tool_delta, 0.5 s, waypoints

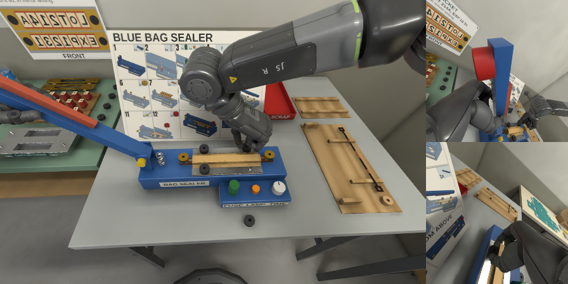R 93 360 292, 0 100 1, 100 0 -5, 9, tips 14 30 124, 16 63 125, 6 44 64, -10 41 57, -22 41 52. L -290 204 246, 98 17 4, 4 0 -100, 16, tips 15 -24 124, 15 -66 126, 6 -45 62, -10 -43 55, -22 -41 51. Base. Head -4 40. Camera 447, 1 77 64, 100 -2 0

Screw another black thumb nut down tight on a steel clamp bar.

R500500501500499640491t503512497i501491497m500501498r499501499l500500500 L500500500500500500485t503485496i502515496m500500500r500500500l500500500 B500500500
